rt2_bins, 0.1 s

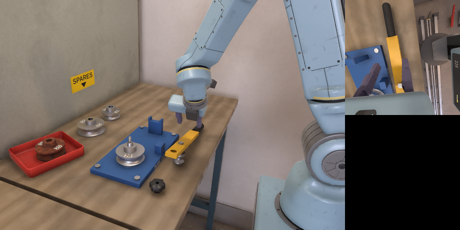R 384 -137 98, -1 -42 -91, -100 3 0, 50. Base. Camera 227 547 446, 30 -86 -42, -94 -34 4

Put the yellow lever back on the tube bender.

0 128 128 123 128 128 128 78 128 128 128
